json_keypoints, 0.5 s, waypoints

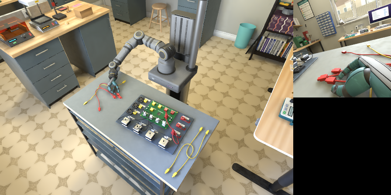R 480 -143 869, 17 87 -46, 98 -19 0, 11, tips 13 23 105, 13 56 105, 5 37 62. Base. Camera 1014 614 1758, -51 -45 -73, -62 78 -5
{"arm": {"points": [459.7, -247.7, 925.0, 464.8, -140.5, 869.3, 494.9, -146.2, 869.3], "thumb": [13.2, 22.9, 104.7], "index": [12.8, 55.7, 105.4], "middle": [5.4, 36.6, 62.4]}, "base": [0.0, 0.0, 0.000]}

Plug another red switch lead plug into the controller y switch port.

{"arm": {"points": [465.5, -234.1, 924.5, 470.6, -126.9, 868.6, 500.8, -132.7, 868.7], "thumb": [12.5, 22.5, 104.9], "index": [12.7, 56.1, 105.4]}, "base": [0.4, 0.0, 0.000]}
